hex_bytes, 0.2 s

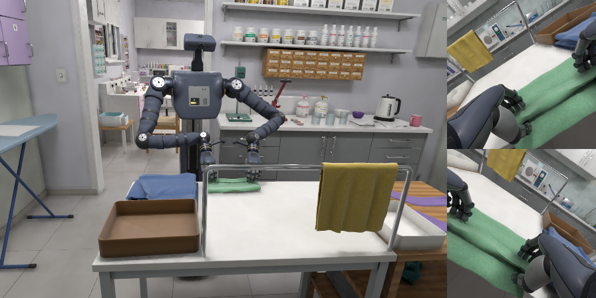R -28 579 1313, 16 97 -16, 15 -18 -97, 34, tips 15 22 124, 21 71 126, 4 71 125, -13 69 121, -28 70 109. L 151 581 1332, -12 97 -19, -11 18 98, 34, tips 15 -22 124, 21 -71 125, 4 -70 125, -13 -70 122, -28 -72 110. Base. Camera 614, 1 31 95, 100 -4 0

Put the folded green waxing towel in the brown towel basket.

8027EB7FC8367F480AA388008147FA8017F37F980080080080781A8068058167FD80181E7F67E58017FBA388007EB8018008008007FF80E8048008008008037F27FC800800800
